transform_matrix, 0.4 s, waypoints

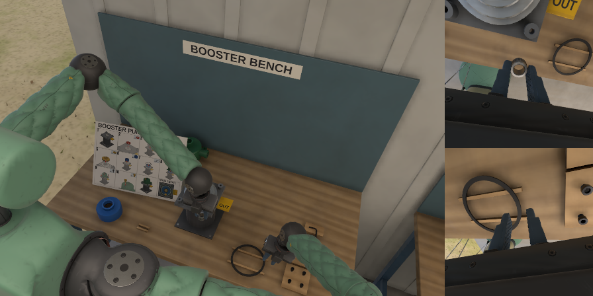R 515 -504 805, 0 26 -97, 0 -97 -26, 24. L 517 -230 951, 9 -1 -100, -1 -100 0, 25. Base. Camera -151 -510 1997, 68 22 -70, 34 -94 4
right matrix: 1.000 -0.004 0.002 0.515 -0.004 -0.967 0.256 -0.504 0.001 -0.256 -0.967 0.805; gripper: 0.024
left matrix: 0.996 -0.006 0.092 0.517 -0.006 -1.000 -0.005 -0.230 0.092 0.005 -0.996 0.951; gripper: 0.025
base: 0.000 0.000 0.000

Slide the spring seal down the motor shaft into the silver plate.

right matrix: 1.000 -0.004 0.002 0.516 -0.004 -0.967 0.256 -0.504 0.001 -0.256 -0.967 0.805
left matrix: 0.996 -0.006 0.092 0.593 -0.006 -1.000 -0.004 -0.195 0.092 0.004 -0.996 0.994; gripper: 0.000
